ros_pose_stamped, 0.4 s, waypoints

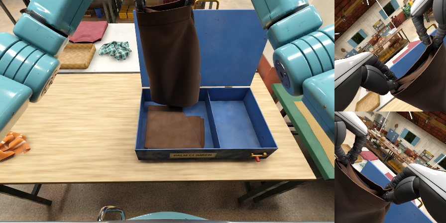R 678 -58 538, 14 23 -96, 94 28 20, 0, tips 15 37 125, 21 50 125, 6 50 126. L 661 79 536, 21 -8 -98, -98 2 -21, 0, tips 16 -36 124, 21 -49 125, 3 -47 122. Base. Head 0 52. Camera 100 0 731, 61 0 -79, 0 -100 0
right_pose: {position: {x: 0.6775, y: -0.0578, z: 0.5380}, orientation: {x: -0.583, y: -0.801, z: -0.135, w: 0.011}}
right_gripper: {position: 0.0000}
right_thumb: {thumb_x: 0.0147, thumb_y: 0.0374, thumb_z: 0.1253}
right_index: {index_x: 0.0215, index_y: 0.0498, index_z: 0.1255}
right_middle: {middle_x: 0.0057, middle_y: 0.0505, middle_z: 0.1256}
left_pose: {position: {x: 0.6609, y: 0.0791, z: 0.5358}, orientation: {x: -0.694, y: 0.711, z: -0.101, w: 0.048}}
left_gripper: {position: 0.0000}
left_thumb: {thumb_x: 0.0164, thumb_y: -0.0362, thumb_z: 0.1244}
left_index: {index_x: 0.0215, index_y: -0.0491, index_z: 0.1253}
left_middle: {middle_x: 0.0027, middle_y: -0.0468, middle_z: 0.1225}
base: {forward: 0.0000, left: 0.0000, turn_left: 0.000}
head: {pan: 0.000, tilt: 0.909}

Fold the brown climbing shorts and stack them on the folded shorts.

right_pose: {position: {x: 0.6765, y: -0.0584, z: 0.5074}, orientation: {x: -0.582, y: -0.802, z: -0.135, w: 0.010}}
right_thumb: {thumb_x: 0.0213, thumb_y: 0.0821, thumb_z: 0.0998}
right_index: {index_x: 0.0176, index_y: 0.0208, index_z: 0.1081}
right_middle: {middle_x: 0.0048, middle_y: 0.0363, middle_z: 0.1171}
left_pose: {position: {x: 0.6599, y: 0.0799, z: 0.5043}, orientation: {x: -0.694, y: 0.711, z: -0.101, w: 0.049}}
left_thumb: {thumb_x: 0.0215, thumb_y: -0.0780, thumb_z: 0.1010}
left_index: {index_x: 0.0172, index_y: -0.0204, index_z: 0.1084}
left_middle: {middle_x: 0.0054, middle_y: -0.0391, middle_z: 0.1184}
base: {forward: -0.0001, left: 0.0003, turn_left: 0.000}
